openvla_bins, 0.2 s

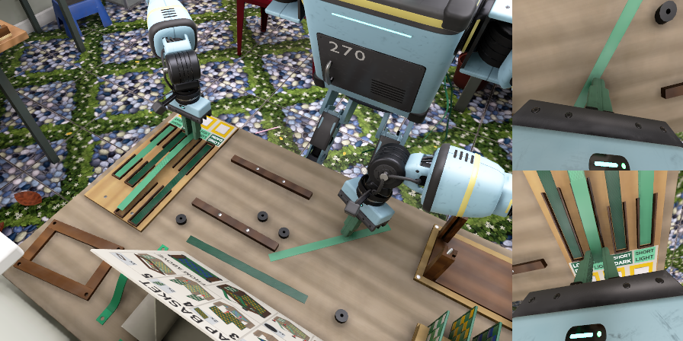R -176 -105 1008, -2 66 75, -84 -42 35, 18. L 213 140 845, -23 72 66, -52 -66 54, 0. Base. Camera 758, 0 -63 -78

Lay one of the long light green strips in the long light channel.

128 128 128 128 128 128 32 135 116 137 128 113 109 1 128 128 128
